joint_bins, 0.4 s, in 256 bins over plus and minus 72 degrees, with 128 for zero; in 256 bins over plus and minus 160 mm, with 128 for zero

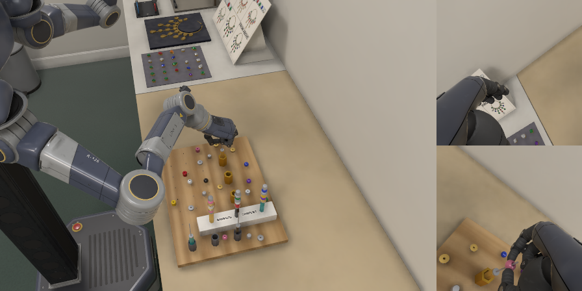R joints 28 69 -93 88 34 -68 70, 570 -63 125, 3 4 -100, 100 0 3, 3, tips 17 33 106, 19 59 108, 6 45 65, -10 42 58, -22 42 52. L joints 47 77 -28 93 52 -116 13, 505 339 417, 0 0 -100, -100 0 0, 96, tips 15 12 123, 21 -106 124, 4 -106 125, -13 -107 122, -28 -104 102. Torso joints 626. Base. Camera 390 -814 974, 15 65 -74, 97 -23 -1

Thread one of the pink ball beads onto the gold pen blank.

128 121 124 123 121 134 129 0 128 128 128 128 128 128 128 128 128 128 128 128 128 128 128 128 128 128 128 128 128 128 255 128 128 128 128 128 128 128 128 128 128 128 128 128 128 128 128 128 128 128
